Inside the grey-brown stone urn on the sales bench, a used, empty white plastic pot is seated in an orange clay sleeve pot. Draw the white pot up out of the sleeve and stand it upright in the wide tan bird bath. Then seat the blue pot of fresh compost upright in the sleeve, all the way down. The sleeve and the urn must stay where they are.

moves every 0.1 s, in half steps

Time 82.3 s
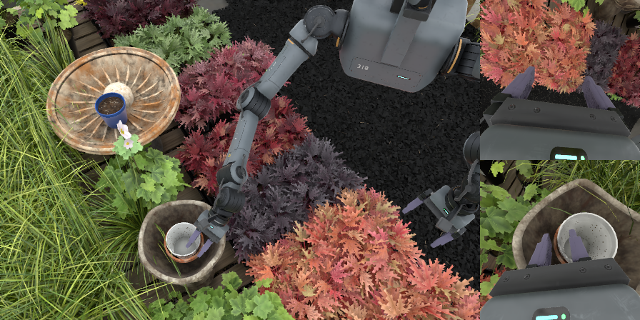C560 R464823355445566449421479558036e513784471 L617751347473596495444488582094e688684408

hold
hold
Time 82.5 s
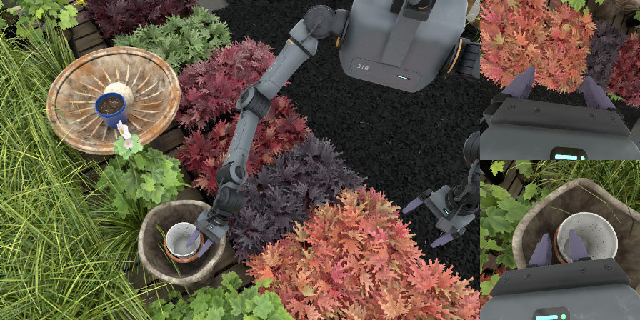C560 R464823355445566449421479558036e513784471 L617751347473596495444488582094e688684408

hold
hold
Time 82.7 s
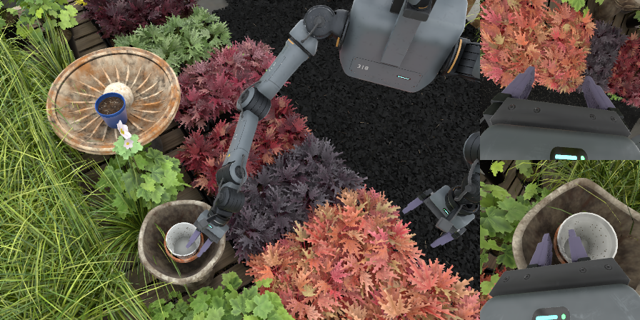C560 R464823355445566449421479558032e513784471 L617751347473596495444488582094e688684408

R500500500500500500496
hold
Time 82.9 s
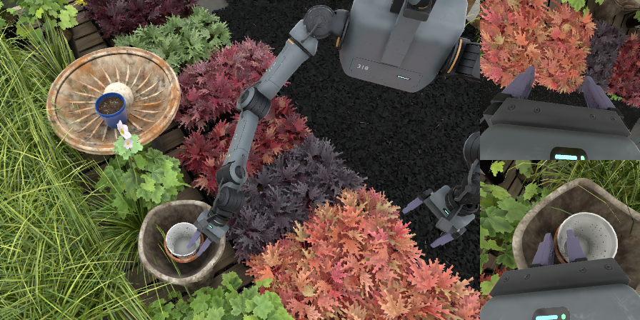C560 R464823355445566449421479558028e513784471 L617751347473596495444488582094e688684408

R500500500500500500496
hold
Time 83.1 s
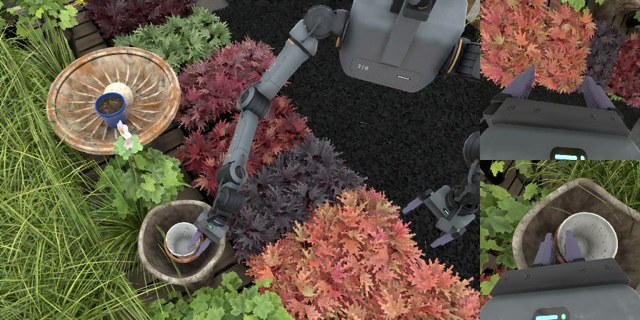C560 R464823355445566449421479558024e513784471 L617751347473596495444488582094e688684408

R500500500500500500496
hold
